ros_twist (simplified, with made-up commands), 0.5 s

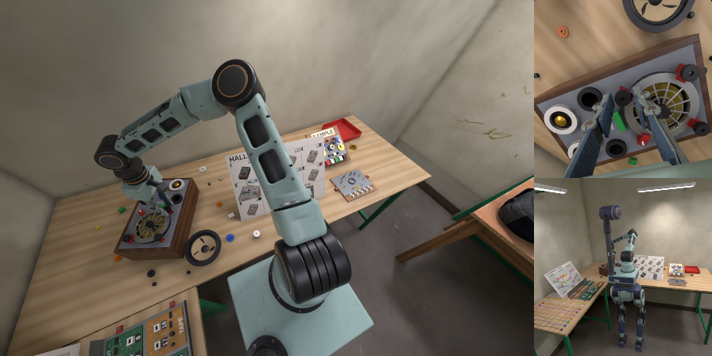R 440 319 956, 0 0 -100, -88 47 0, 33. Base. Head -24 52. Camera -12 104 1548, 56 -25 -79, -41 -91 0

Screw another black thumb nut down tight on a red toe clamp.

twist: {linear: {x: 0.000, y: 0.000, z: 0.000}, angular: {x: 0.00, y: 0.00, z: 0.00}}
gripper: {position: 0.013}
cmd_vel: {linear: {x: 0.000, y: 0.000}, angular: {z: 0.000}}
head: {pan: 0.00, tilt: 0.00}
